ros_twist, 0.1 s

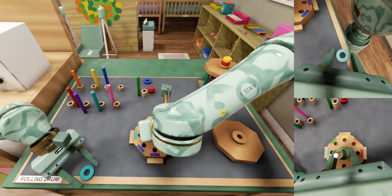R 406 -27 80, 49 10 -87, 20 -98 0, 36. L 296 176 25, -31 -53 -79, -86 51 0, 51. Base. Head 0 46. Camera 195 0 441, 69 0 -72, 0 -100 0

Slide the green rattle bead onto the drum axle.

right_twist: {linear: {x: -0.001, y: -0.001, z: 0.006}, angular: {x: 0.00, y: 0.00, z: 0.00}}
right_gripper: {position: 0.051}
left_twist: {linear: {x: -0.008, y: 0.000, z: 0.004}, angular: {x: 0.00, y: 0.00, z: 0.00}}
left_gripper: {position: 0.011}
cmd_vel: {linear: {x: 0.000, y: 0.000}, angular: {z: 0.00}}
head: {pan: 0.00, tilt: 0.00}
